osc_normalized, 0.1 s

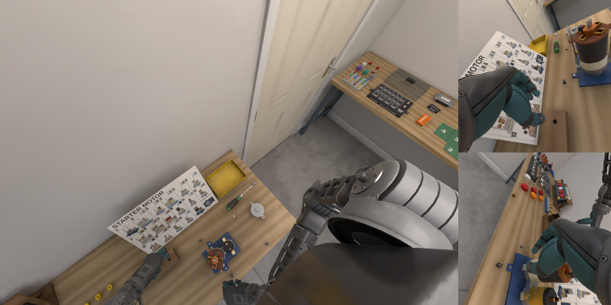R 76 75 159, 26 -14 -95, 46 89 0, 11, tips 15 28 124, 16 65 125, 6 43 74, -10 40 66. L 341 210 173, 0 0 -100, -34 94 0, 38, tips 15 -20 124, 23 -73 125, 6 -73 125, -10 -40 66. Base. Camera 200 -46 1026, 28 -32 -90, -75 -66 0

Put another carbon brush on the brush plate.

[0.003, 0.002, -0.119, 0.005, 0.004, 0.003, 0.77, 0.000, 0.000, 0.000, 0.000, 0.000, 0.000, 0.000, 0.000, 0.000, 0.000, 0.000, 0.000, 0.000, 0.000, 0.000, 0.000, 0.000, 0.000, 0.21, 0.000, 0.000, 0.000, 0.000, 0.000, 0.000, 0.000, 0.000, 0.000, 0.000, 0.000, 0.000, 0.000, 0.000, 0.000]
